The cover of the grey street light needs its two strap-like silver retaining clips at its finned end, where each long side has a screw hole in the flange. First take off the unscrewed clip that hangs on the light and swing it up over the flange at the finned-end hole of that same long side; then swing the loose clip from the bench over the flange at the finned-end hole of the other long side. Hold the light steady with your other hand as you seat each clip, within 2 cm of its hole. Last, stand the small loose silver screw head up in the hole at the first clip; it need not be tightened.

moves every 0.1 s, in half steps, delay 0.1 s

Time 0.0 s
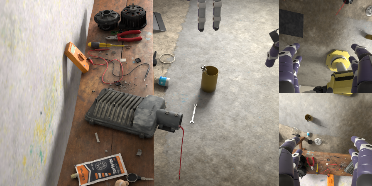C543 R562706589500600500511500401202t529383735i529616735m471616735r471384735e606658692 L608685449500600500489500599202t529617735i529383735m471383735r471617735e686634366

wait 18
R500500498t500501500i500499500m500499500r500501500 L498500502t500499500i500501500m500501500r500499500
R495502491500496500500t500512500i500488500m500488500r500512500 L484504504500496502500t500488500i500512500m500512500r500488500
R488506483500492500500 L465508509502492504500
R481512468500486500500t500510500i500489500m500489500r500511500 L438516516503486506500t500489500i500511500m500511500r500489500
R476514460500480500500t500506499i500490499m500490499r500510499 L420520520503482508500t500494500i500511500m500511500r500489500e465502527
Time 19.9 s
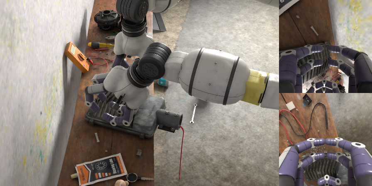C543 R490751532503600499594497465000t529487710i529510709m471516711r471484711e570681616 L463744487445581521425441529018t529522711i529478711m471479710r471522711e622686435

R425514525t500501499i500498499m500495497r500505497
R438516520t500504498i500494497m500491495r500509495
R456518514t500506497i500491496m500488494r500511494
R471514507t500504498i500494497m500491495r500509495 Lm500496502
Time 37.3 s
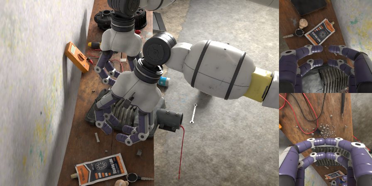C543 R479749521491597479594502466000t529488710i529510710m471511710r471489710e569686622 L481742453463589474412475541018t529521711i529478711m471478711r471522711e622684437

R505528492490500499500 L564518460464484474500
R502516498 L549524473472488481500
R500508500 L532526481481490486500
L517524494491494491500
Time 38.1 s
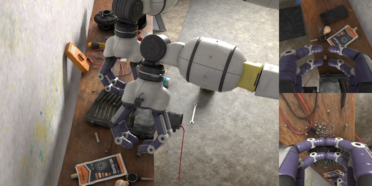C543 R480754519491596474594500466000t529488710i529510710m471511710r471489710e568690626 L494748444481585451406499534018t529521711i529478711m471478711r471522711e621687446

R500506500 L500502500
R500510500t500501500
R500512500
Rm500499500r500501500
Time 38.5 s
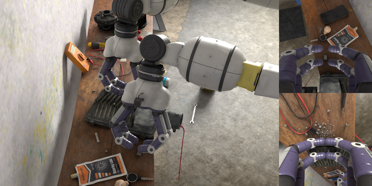C543 R480755519491596474594500466000t529488710i529510710m471511709r471489709e568690626 L494748444481585450406499534018t529521711i529478711m471478711r471522711e621687447

Rt500501499
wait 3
R500514500
hold
R500516500
hold
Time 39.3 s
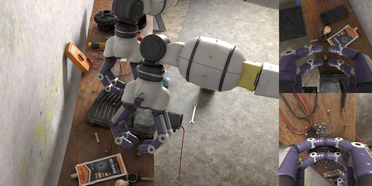C543 R480755519491596473594500466000t529488710i529510710m471511709r471489709e568690627 L494748444481585450406499534018t529521711i529478711m471478711r471522711e621687447

hold
Rr500500501 L500506500
L500512500
L498522500
Rm500500501 L498526500
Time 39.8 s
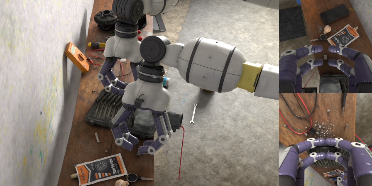C543 R480755519491596473594500466000t529488710i529510710m471511709r471489709e568690627 L494750444481585450406499534018t529521711i529478711m471478711r471522711e621688446

L498524500
Rr500500501 L500520498500498500500
L500514500
L500510500
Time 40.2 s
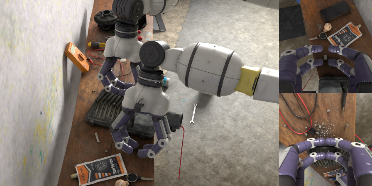C543 R480755519491596473594500466000t529488710i529510710m471511708r471489708e568690627 L494755444482585450406499533018t529521711i529478711m471478711r471522711e620690446

Rm500500501
hold
hold
R500516500 Lt500495500i500505500m500505500r500495500
hold
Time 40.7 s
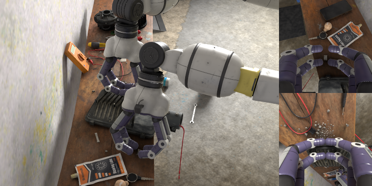C543 R480755519491596473594500466000t529488710i529510710m471511708r471489708e568690627 L494755444482585450406499533016t529521711i529479711m471479711r471521711e620691446

Rr500500501 Lt500495500i500505500m500505500r500495500
Lt500496500i500505500m500505500r500495500
Lt500496500i500505500m500505500r500495500
Li500505500m500505500r500495500
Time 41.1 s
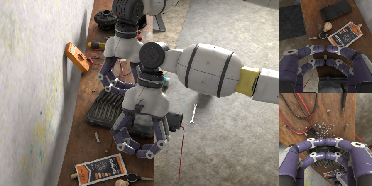C543 R480755519491596473594500466000t529488710i529510710m471511708r471489708e568690627 L494755444482585450406499533005t529515711i529484711m471484711r471516711e620691446

Lt500496500i500505500m500500499r500500499
Lt500496500i500504500
R500518500 Lt500500499i500502498m500505497r500495497
hold
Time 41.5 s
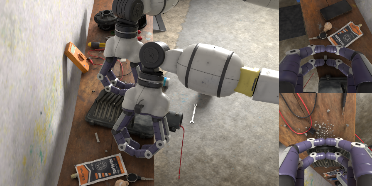C543 R480755519491596473594500466000t529488710i529510710m471511708r471489708e568690627 L494755444482585450406499533000t529511711i529488712m471484711r471516711e620691446

Lt500501498
R500516500
Lt500497499i500504498m500508496r500492496
Lt500495497i500508495m500512493r500488493
Lt500496498i500507497m500511495r500489495
L498502500t500501500i500501500m500505498r500495498
L498504500i500499501
Li500499500
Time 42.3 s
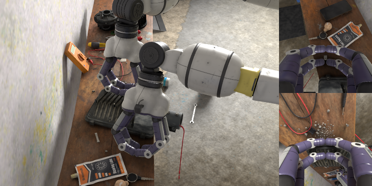C543 R480755519491596473594500466000t529488710i529510710m471511708r471489708e568690627 L494755444482585450406499533000t529512709i529490709m471485712r471516712e620691446

R500518500
Lt500498500i500502499m500507497r500494497
Rr500500501 Lt500496498i500506497m500510495r500490495
L500498500502506498500t500494497i500509495m500513493r500487493
Rm500501501 L498488500505514494500t500496498i500506497m500511494r500489494
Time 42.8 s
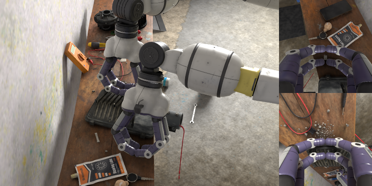C543 R480755519490596473594500466000t529488710i529510710m471511708r471489708e568691627 L494755444481585451406499535000t529511709i529490709m471485712r471516712e620690445

L496482498507530491500t500501500i500501500m500505497r500495497
L496482498511548485500i500499500e510482419
L496488496516562483500t500501500
R500516500 L494494497517568486500
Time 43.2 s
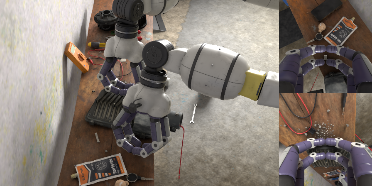C543 R480755519490596473594500466000t529488710i529510710m471511708r471489708e568691627 L494752445477589460418505557000t529513710i529489710m471485712r471516712e621687437

L494496497517568492500t500499499i500502499m500506497r500493497
L496498498517570494500t500496498i500506497m500510495r500490495
L496500496514570497500t500494497i500509495m500513493r500487493
R500518502 L494500497512570501500t500496498i500506497m500511494r500489494
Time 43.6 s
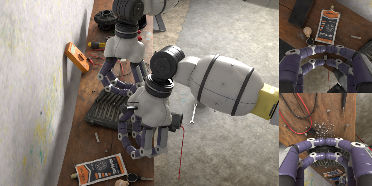C543 R480755519490596473594500466000t529488710i529510710m471511707r471489708e568691627 L492751445468593484462502592000t529512709i529490709m471485712r471516712e626687411

Rm500500502 L494502497511570507500t500501500i500499500m500505497r500495497
L494504497509570511500
R500518500 L496506498509570515500
L494506499506570519500
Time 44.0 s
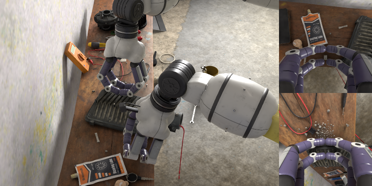C543 R480755519490596473594500466000t529488710i529510710m471511708r471489708e568691627 L491751446460592503505498600000t529513709i529489709m471485712r471516712e630691398

L496512496506562519500t500497499i500504498m500508496r500492496
L496516498504550518500t500495497i500508496m500512493r500488493
L496520498505534515500t500494497i500509496m500513493r500487493
L498518500503518508500t500499500i500502499m500508496r500492496
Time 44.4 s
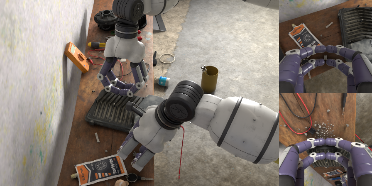C543 R480755519490596473594500466000t529488710i529510710m471511708r471489708e568691627 L490753447455586522545500589000t529512709i529491708m471485712r471516712e635699385

L498514500504508502500t500501501i500498501m500505498r500495498
hold
Lt500501500
Lt500499499i500502499m500506496r500494496
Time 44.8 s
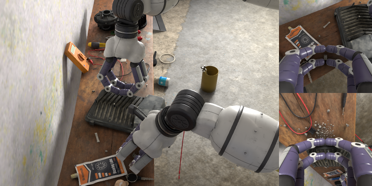C543 R480755519490596473594500466000t529488710i529510710m471511708r471489708e568691627 L490755447454585527550500587000t529513710i529489709m471485712r471516712e636703382

Lt500496498i500506497m500510494r500490494
Lt500494497i500508496m500513493r500487493
Lt500497498i500506497m500511494r500489494
Ri500498499 Lt500504499i500497499m500503496r500497496
Lt500512502i500487501m500494498r500505498
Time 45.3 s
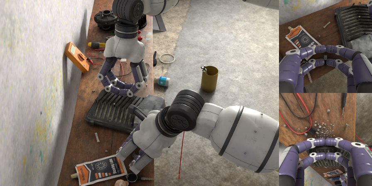C543 R480755519490596473594500466000t529488710i529510710m471511708r471489708e568691627 L490755447454585527550499587000t529512709i529490709m471485712r471516712e636703382

Lt500513502i500484502m500491499r500508499
Lm500490501r500510501
Lm500495501r500506501
Lr500502500
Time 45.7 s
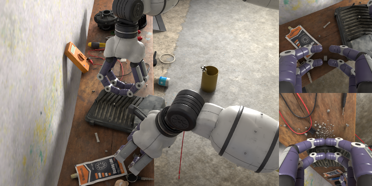C543 R480755519490596473594500466000t529488710i529510710m471511708r471489708e568691627 L490755447454585527550499587024t529525711i529475710m471475711r471525711e636703382

hold
Lt500499500i500501500
hold
L500496500
L500484500498498500500
Rt500502500 L500468500496484498500
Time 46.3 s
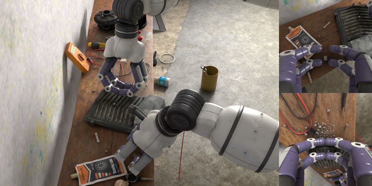C543 R480755519490596473594500466000t529488710i529510710m471511708r471489708e568691627 L490754447454585526549500587024t529525711i529475710m471475711r471525710e636702382

L500456500495464491500
L502460502491448489500
Rt500501499 L500474500487438489500
L500490500487432493500
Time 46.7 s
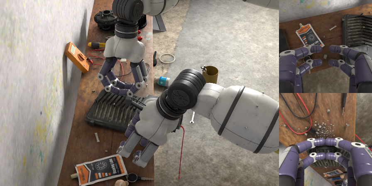C543 R480755519491596473594500466000t529488711i529510710m471511708r471489708e568691627 L490746446453588511524501597023t529525711i529476710m471475711r471525710e635695387

L500498500486432499500
L502500502485432505500
L500500500483432510500
L500502498483434514500
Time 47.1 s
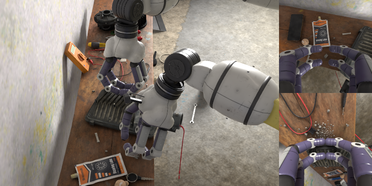C543 R480755519491596473594500466000t529488710i529510710m471511708r471489708e568691627 L490745444455588481475508597023t529525711i529476710m471475711r471525710e630686400

L500502500482434518500
L502506500484436525500
L500506502481440528500
L500510500481446530500
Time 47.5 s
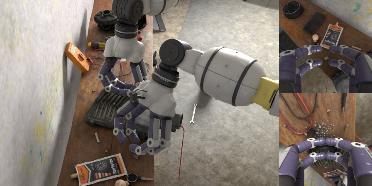C543 R480755519491596473594500466000t529488710i529510710m471511708r471489708e568691627 L491745442459578453432508573023t529525711i529476710m471475711r471525710e625683417

L500512500483458527500
L500514498488470521500
L500516500491482513500
L500514502
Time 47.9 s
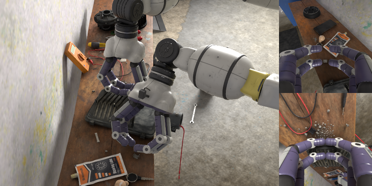C543 R480755519491596473594500466000t529488710i529510710m471511708r471489708e568691627 L491746441462566435414500551023t529525711i529476710m471475711r471525710e622687431

L500508502498498502500
hold
hold
hold
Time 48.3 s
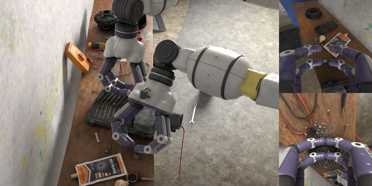C543 R480755519491596473594500466000t529488710i529510710m471511708r471489708e568691627 L491747441462564434413499549023t529525711i529476710m471475711r471525710e622688433

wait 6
L500508498
L500514498498498500500
L500522498
Ri500499499 L500526500
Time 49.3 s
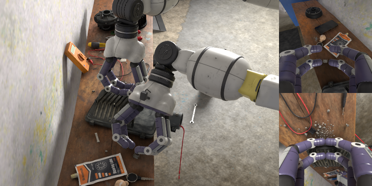C543 R480755519491596473594500466000t529488710i529510710m471511708r471489708e568691627 L491749441462564433413500549023t529525711i529476710m471475711r471525710e621688433

L500524498
L500522500
Ri500498499 L500516500500498498500
L500510500
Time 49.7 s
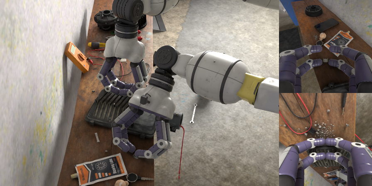C543 R480755519491596473594500466000t529488710i529511710m471511708r471489708e568691627 L491753441463564432412500548023t529525711i529476710m471475711r471525710e621691433

hold
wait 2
L500504500t500495500i500505500m500505500r500495500
hold
Lt500495500i500505500m500505500
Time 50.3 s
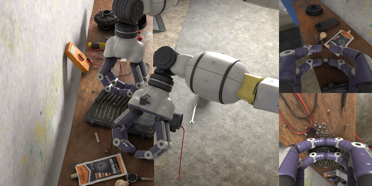C543 R480755519491596473594500466000t529488710i529511710m471511708r471489708e568691627 L491753441464564432412501548022t529524711i529476710m471476710r471524710e621691434

Lt500496500i500505500m500505500r500495500
Li500505500m500505500r500495500
Lt500497499i500505500m500505500
L498504500t500496500i500505500m500500499r500501500
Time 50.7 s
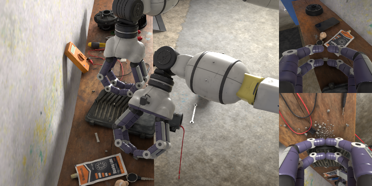C543 R480755519491596473594500466000t529488710i529511710m471511708r471489708e568691627 L491753441464564432412501548009t529518711i529483710m471481711r471519711e621691434

Lt500496500i500505500m500500499r500500499
Lt500496500i500505500
Lt500496500i500504500
Lt500496500
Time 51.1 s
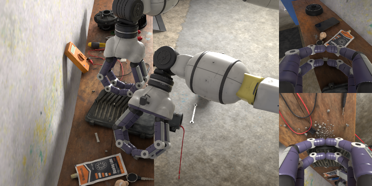C543 R480755519491596473594500466000t529488710i529511710m471511708r471489708e568691627 L491753441464564433412501548000t529513711i529489711m471481710r471519710e621691434

Lt500500499i500501499m500502500r500499500
Li500503498m500503499r500498499
Lt500499498i500504498m500504499r500496499
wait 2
L492488501502506498500
L482474504505514494500
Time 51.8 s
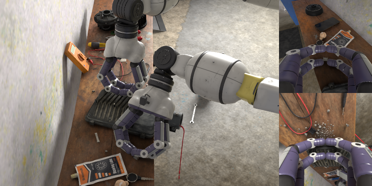C543 R480755519491596473594500466000t529488710i529511710m471511708r471489708e568691627 L491753441464564432412501548000t529512710i529490710m471481711r471519711e621691434

L463464511511530489500
L444470517515546485500
L432480518515556487500
L430488517515560491500
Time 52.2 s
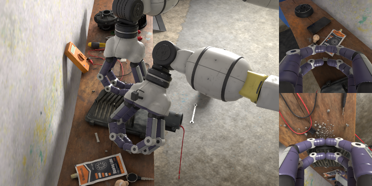C543 R480755519490596473594500466000t529488710i529511710m471511708r471489708e568691627 L484748444457571444423504564000t529512710i529490710m471481711r471519711e622688431

L430496521515562495500t500499499
L430496519512562501500
L431500524509562507500
L434502522509562511500
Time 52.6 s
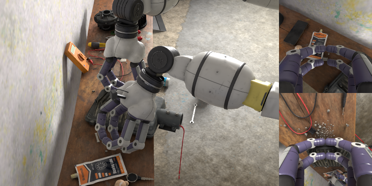C543 R480755519490596473594500466000t529488710i529511710m471511708r471489708e568691627 L468746450444579475461502592000t529513710i529491710m471481711r471519711e623691423

L431504524506562517500i500502498
Ri500497499 L431504526506560521500
L433510528504558524500i500502499
L437516526503552528500
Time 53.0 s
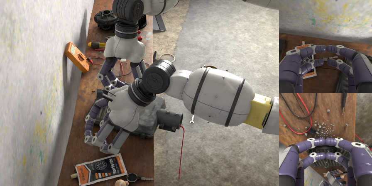C543 R480755519490596473594500466000t529488710i529510710m471511708r471489708e568691627 L456746457434575501498497600000t529513710i529490710m471481711r471519711e622696420

Ri500498499 L448524523501542528500i500502499
L456530518502532526500
L471530511500520518500
L485528505501508510500
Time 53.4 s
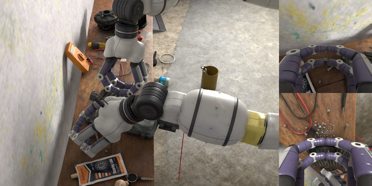C543 R480755519490596473594500466000t529488710i529510710m471511708r471489708e568691627 L444751464427563525532499595000t529513710i529490710m471481711r471519711e621709422

L494514503t500499499
Li500501499
hold
Lt500499500
